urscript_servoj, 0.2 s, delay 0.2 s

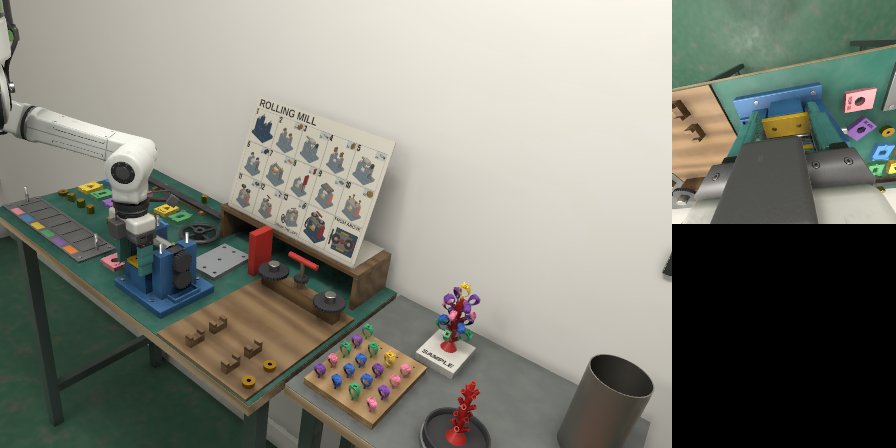R joints -84 74 115 123 -63 -80 127, 604 97 94, -1 0 -100, -14 99 0, 65. Torso joints 565. Base. Camera 179 -851 741, 66 59 -46, 71 -70 12
servoj([-1.4607, 1.2866, 2.0040, 2.1409, -1.0937, -1.3878, 2.2121])
rq_move(78)
set_torso([0.565])
set_base([0.000, 0.000, 0.0000])

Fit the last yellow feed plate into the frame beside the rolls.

servoj([-1.4609, 1.2786, 2.0158, 2.1297, -1.0819, -1.3785, 2.2165])
rq_move(38)
set_base([0.000, 0.000, -0.0003])
